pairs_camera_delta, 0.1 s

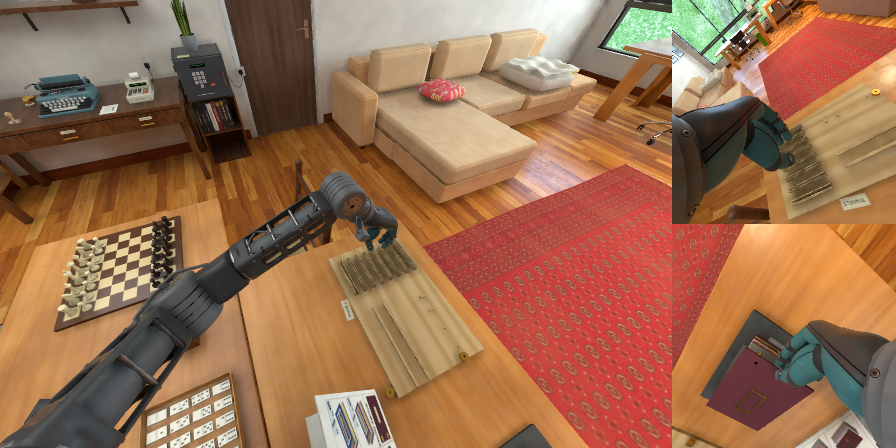R 496 634 402, -36 -29 89, 20 90 38, 0, tips 16 42 124, 25 55 126, 8 55 126, -10 43 55. L 108 53 664, -3 67 74, -90 30 -31, 20, tips 15 -29 125, 24 -64 126, 6 -65 125, -10 -41 66. Base. Camera 813, 0 -66 -75

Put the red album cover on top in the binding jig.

R: position x=+1 y=+2 z=+2 rotation rx=+0.0 ry=-0.3 rz=-0.4 thumb thumb_x=+0 thumb_y=+26 thumb_z=-12 index index_x=-3 index_y=-12 index_z=-5 middle middle_x=-4 middle_y=-15 middle_z=-8 ring ring_x=+0 ring_y=+0 ring_z=+0 | L: thumb thumb_x=+0 thumb_y=+0 thumb_z=+0 ring ring_x=+0 ring_y=+0 ring_z=+0 | base forward=+0 left=+0 turn_left=+0.0
